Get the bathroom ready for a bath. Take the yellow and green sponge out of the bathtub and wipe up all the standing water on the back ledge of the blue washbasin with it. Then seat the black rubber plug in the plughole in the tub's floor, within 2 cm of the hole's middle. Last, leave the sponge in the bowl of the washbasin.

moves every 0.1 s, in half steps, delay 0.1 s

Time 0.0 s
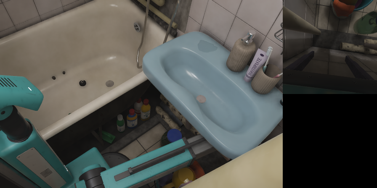C556 R641809381500600500439500579128e618740371

hold
R496510500
R487528501501500497500
R477546500504500494500
R467560498507500491500
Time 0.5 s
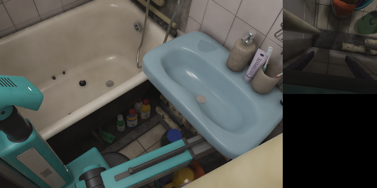C556 R639813381501600501439500579128e617742371

R457564495509500490500
R450564492508500488500
R444558487509500486500
R438552483513500484500
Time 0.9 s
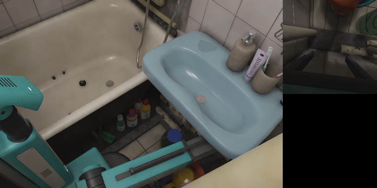C556 R630826380509599507439500579128e603753366

R434540478514500482500
R434530474514502480500
R436520469514502480500
R441512465514502482500
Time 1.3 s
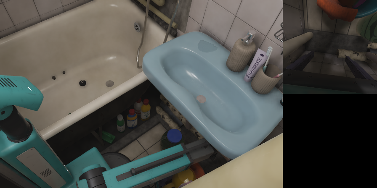C556 R617834375523596516440501580128e581762355

R452506465512500482500
R465502471509500486500
R481500479505500492500
R492500490503500497500
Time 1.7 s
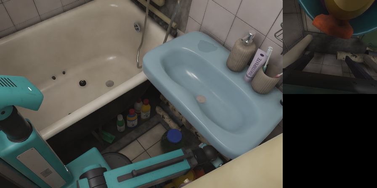C556 R607835368534591524440501580128e562766343

hold
hold
hold
hold
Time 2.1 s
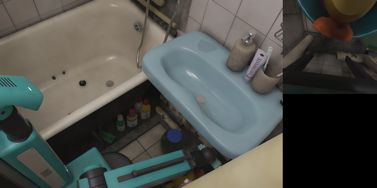C556 R607835368535590525440501580128e560767341

hold
hold
Re500498500
R500502500
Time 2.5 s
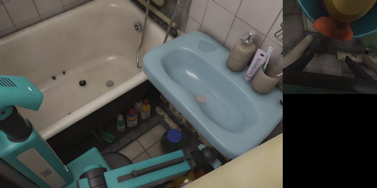C556 R607835368535590525440501580128e560767342

Re501498502
Re501498502
Re500496500
Re499498503
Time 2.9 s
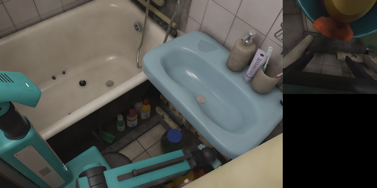C556 R607835368535590525440501580128e560766342

Re501496502
Re501496502
Re501494502
Re501494502
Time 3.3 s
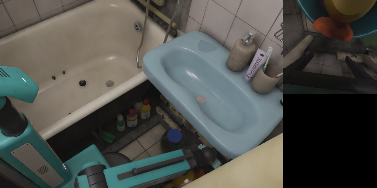C556 R607835368535590525440501580128e560765342

Re501494502
Re501494502
Re501492502
Re501494502
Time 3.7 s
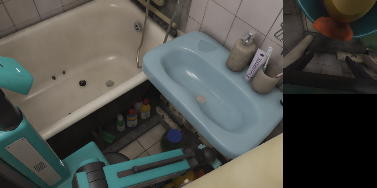C556 R607835368535590525440501580128e561764342

Re501494502
Re501494502
Re501494502
Re501492502
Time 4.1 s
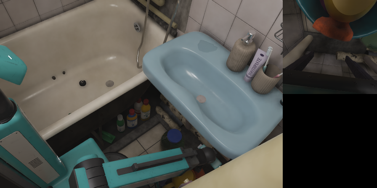C556 R607835368535590525440501580128e561762342

Re501494502
Re503492503
Re501494502
Re501494502
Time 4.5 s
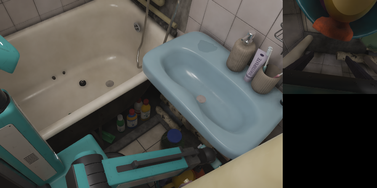C556 R607835368535590525440501580128e562761342

Re501494502
Re503494501
Re501496502
Re501494502
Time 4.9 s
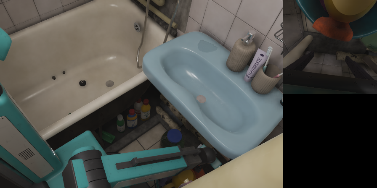C556 R607836368535590525440501580128e562760343

Re501494502
Re501494502
Re501494502
Re503494501
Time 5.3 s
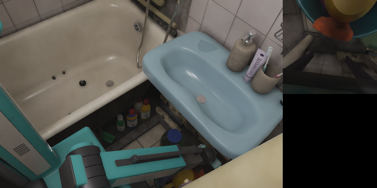C556 R607835368535590525440501580128e563758343

Re503494503
Re501496502
R500498500e500496500
Re501494502
